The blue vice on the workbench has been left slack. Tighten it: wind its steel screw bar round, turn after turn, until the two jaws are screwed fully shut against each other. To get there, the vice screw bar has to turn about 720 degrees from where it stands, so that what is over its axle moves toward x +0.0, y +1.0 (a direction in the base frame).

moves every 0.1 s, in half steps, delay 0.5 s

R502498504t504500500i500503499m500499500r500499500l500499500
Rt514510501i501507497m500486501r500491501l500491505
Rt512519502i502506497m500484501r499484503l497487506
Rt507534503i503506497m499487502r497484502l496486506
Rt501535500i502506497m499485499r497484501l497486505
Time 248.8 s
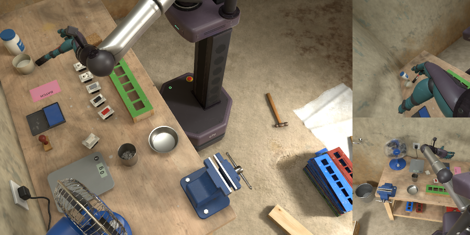C559 R401682430407535510514508599096t515488623i521606624m504606625r487607622l472604602e496651468

Rt501538493m500485498r498484500l498486503
Rt502536488i501506497m501485498r500485499l499486502
Rt502533483i501506497m501486496r502485498l501486501
Rt501529480i501506497m501486496r502485497l503487500
Rt501526477i500506497m501486495r502486496l505487499
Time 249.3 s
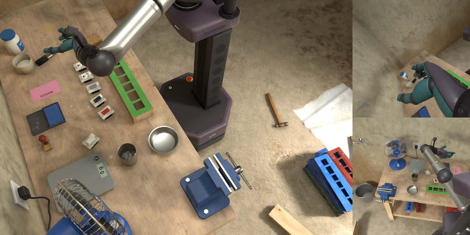C559 R401682430407535510514508599064t527520626i524610623m503588627r485588624l469585611e496651468

Rt501520479i500506497m501487494r502486495l505488498
Ri500506497m500487493r502487494l505488497
Ri500506496m500488492r502487493l505488496
Ri501506497m500489492r502488493l504488496
Rt503500499i501506496m500490491r501489492l504488495
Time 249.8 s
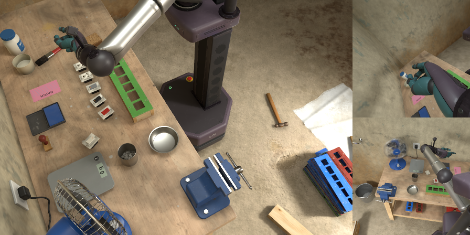C559 R401682430407535510514508599003t529571602i524615620m505563621r486563621l471563612e496651468

Rt504500499i501506496m500490491r501489491l503489494
Rt504500498i500506495m500491490r501490491l505492495
R501498506t504500499i500506495m500492490r501491490l507493495
R502496507t504500499i501506494m500493489r502492490l507494495
Rt504500499i501509492m500494489r501492489l508497496
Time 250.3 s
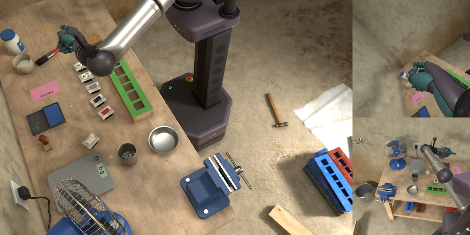C559 R401682430407535510514508599000t531583588i525623615m505544608r490542610l476545607e496651468

Rt504500499i501510491m501494489r501493489l506501498
R501498506t496499502i501510490m501497491r501495490l505500497
Rt492500502m500499493r500498493
Rt491500502m500501495r500500494l504500497
R506500502m500501496r500500495l504500497
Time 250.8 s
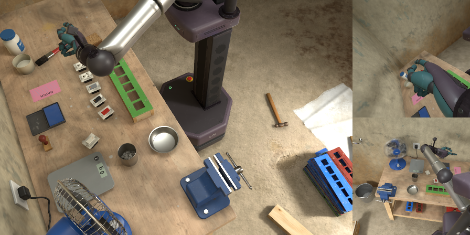C559 R401682430407535510514508599000t538584585i526633607m505531591r491527594l480533600e497651468

R528502494503492500500m500501495r500501495l504500497
R557508486506484499500m500502496r500501495l504499496
R594512474510474497500m500502496r500501495
R621518467512468497500m500502496r500501495l504499496
R637520464514464495500m500502496r500501495l504500496e591464530
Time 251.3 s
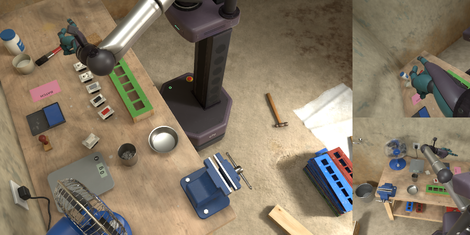C559 R401682430407535510514508599000t531583587i527643597m506529580r492524582l482532595e497651468

R641522465514462495500m500502496r499501496l504500496e591468533
R643522466514462495500m500503497r499502496l504500496
R641524468514462495500m500503497r499502496l504500496
R640524469514464495500m500503497r500502496l504500496
R639526471515464497500m500503497r500502496l504500495
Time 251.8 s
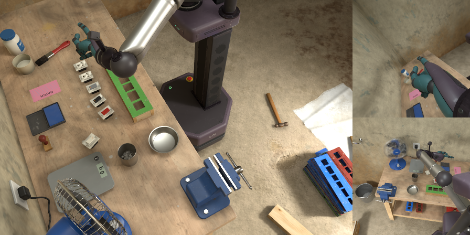C559 R419684424407536497497501600000t530583588i527643597m506532573r492526574l483530591e510644472

R639526471514464498500m500503497r500502496l504500495
R639528474512464497500m500503497r499502496l504500495e558492530
R638528475512464497500r499503497l504500495e556496528
R635528476514464495500r499503497l503500495e553498526
R634530477514464495500m500501499r499503497l503500495
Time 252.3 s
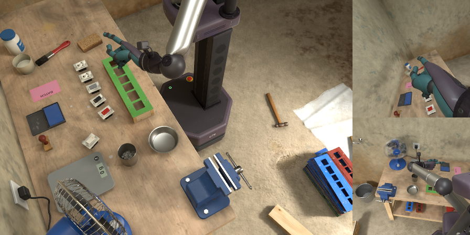C559 R447690416411540477471492595000t530583588i527643597m506537567r492529568l484529586e525639479

R631530478514464495500r499503497l503500495
R630534479512464497500r499503497l502500495
R629534481512466497500l502500495
R626536481512466497500l502500495
R625536483512466497500l501500496e541516512
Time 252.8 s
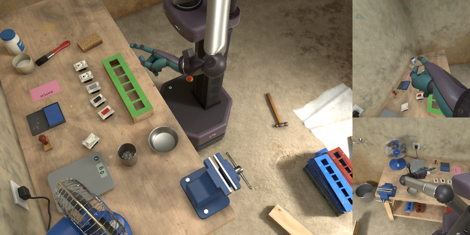C559 R475696409421545459448484584000t530583588i527643597m506540564r491534561l484528580e535638485

R622538483512466497500l501500496e538516509
R621540485512466497500l500500496e526516500
R618542485512466497500l500501496e518518493
R615544485512468497500l500501496e511520486
R612546483512468497500l501501497e511522483
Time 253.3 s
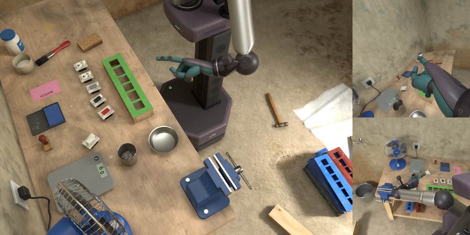C559 R502703404433551446429479567000t530583588i527643597m506540564r490538558l484528573e543639488

R611548484511468496500l501501497
R608550485511468496500l501501497
R605554485511468496500l500502497e516534479
R601556487512470497500l500502497e517538478
R597560486511470496500l500502497
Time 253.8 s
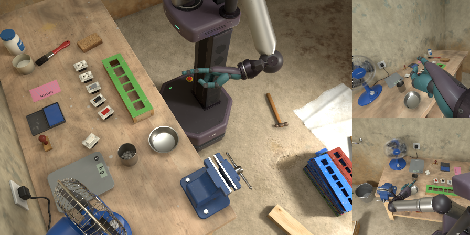C559 R527712400448558437415475547000t530583588i527643597m506540564r490537558l482529568e547642487

R594562487511470496500l500502497
R591566487511470496500l500502497
R588570487510472497500l500502497
R583574488510472497500l500502497e521556473
R577580489510474497500l500502497e516558472
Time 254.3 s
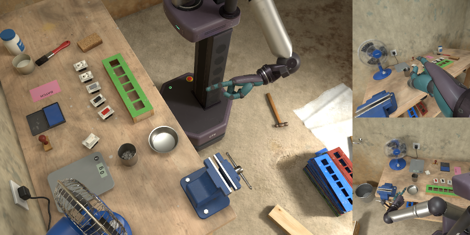C559 R548723396463564432407474526000t530583588i527643597m506540564r490537558l481531563e551649484

R571582489510474497500l500502497
R564586489508476496500l500502497
R560590491508476496500l500502497
R553594490508476496500l500502498
R547598491507478498500
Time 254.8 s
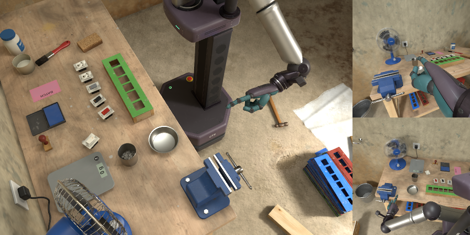C559 R567738393478570432403475506000t530583588i527643597m506540564r490537558l480534559e556659480

R541602493507478498500l500501499
R535602494507482498500
R526592495507484498500e519570492
R518578493
R510550497
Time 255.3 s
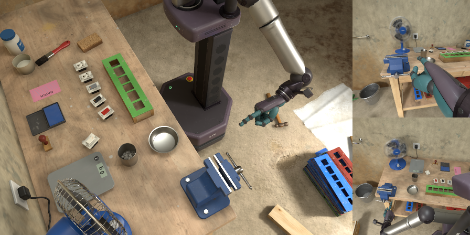C559 R580757391490574433403477489000t530583588i527643597m506540564r490537558l479537555e560671476

R503526500500496500500
hold
hold
hold
hold
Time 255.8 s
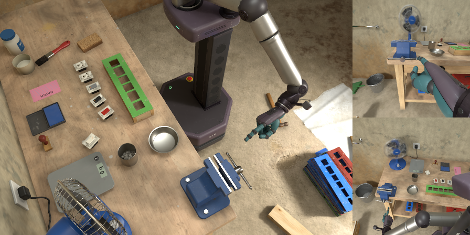C559 R586775389497577436405478478000t530583588i527643597m506540564r490537558l479537554e564684474

hold
R497498500
R496498499
hold
R496498499
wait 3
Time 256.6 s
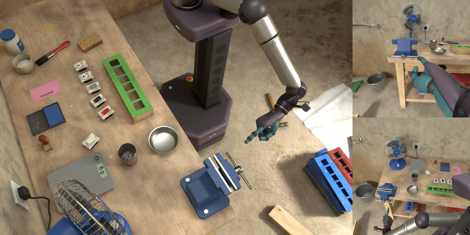C559 R586776389498577436405478477000t530583588i527643597m506540564r490537558l479537554e564685474

R492488474494496501500
R488476447490490503500
R484466422489490504500
R484464412492490504500
R479468403492486501500
R472478395490480497500
R475496395492474494500
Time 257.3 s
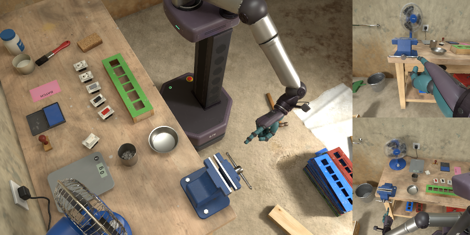C559 R585775387498576435405477477000t530583588i527643597m506540564r490537558l479537554e563686473

R483514401495472491500
R498536418501474486500
R511556437506478482500
R512576461514484478500
R507592485521492476500
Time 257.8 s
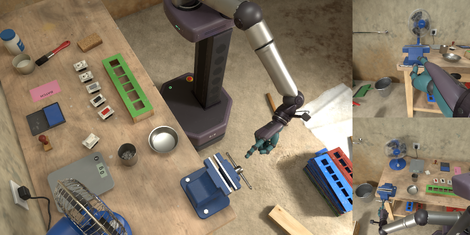C559 R582770368504571430408475469000t530583588i527643597m506540564r490537558l479537554e558690468

R493596512527502478500
R476592537529510482500
R461584563530520488500i493495506e483502492
R450564580526526492500i488494507e489468494
R442530592521532499500i488494507
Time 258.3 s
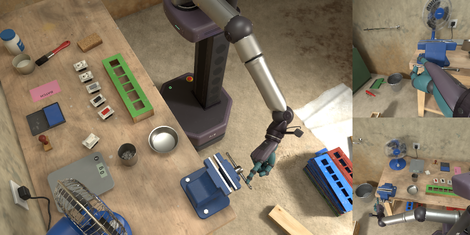C559 R583779353522573435412486455000t530583588i527643597m506540564r490537558l479537554e551704464

R437498595515536507500i489497503
R438462586505534516500i489504496
R446430570496530522500i490511488
R463404545485520526500i493511488
R481388518478510528500i500509490e535444527
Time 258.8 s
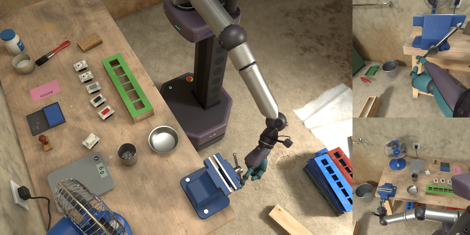C559 R578795362523581446408500461000t530583588i531640601m506540564r490537558l479537554e548703462

R502388481472496526500i510505494
R521396450470484522500
R539424424472472514500i512504495
R550454410476464504500i512504494
R557496407486462495500i512505492
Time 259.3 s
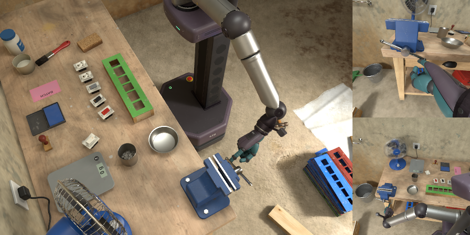C559 R568786375504583444403490478000t530583588i517640601m506540564r490537558l479537554e551688464

R556530414497464488500i512504494
R547566435507470481500i511499501
R532588459517478478500i509495506
R511600489523490477500i503496507
R492604514529500479500i494496508
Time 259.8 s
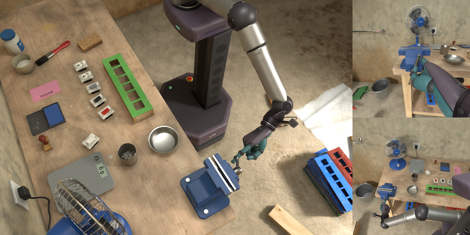C559 R573769363505571430408476469000t530583588i525645594m506540564r490537558l479537554e554690466

R474594543531510483500i488496508
R459582567531520486500i488492512e485492491
R447556585528528494500i488492510
R441524596522534502500i488496506
R438488596513536510500i489499501
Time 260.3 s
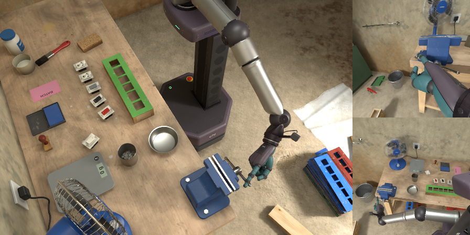C559 R582783352524574437411490455000t530583588i538649588m506540564r490537558l479537554e549707463

R438458586504534518500i489504495
R449426566493528525500i490505494
R461402543485520529500i490507491
R481388511475508529500i495510489
R500386480470496525500i504511489
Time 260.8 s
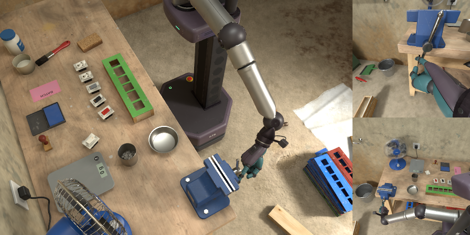C559 R574795365520583448406501466000t530583588i530637604m506540564r490537558l479537554e547699461

R520402445470482520500i512511489
R534424420472472514500i512510489e520514510
R545462406478466503500i512510488
R551496408486464495500i512508489
R547530425498468486500i512502497
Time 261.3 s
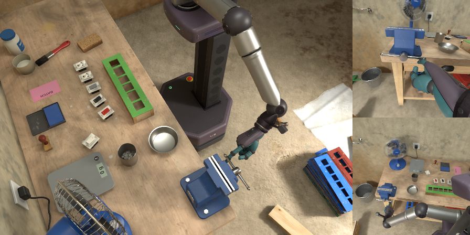C559 R567781374500580440404484478000t530583588i515637602m506540564r490537558l479537554e552686465

R537550445507474485500i511496506
R524558466512482484500i510492511
R513556483513488487500i506490513
R506548495511492489500i500490513
R503540502510496490500i492491512
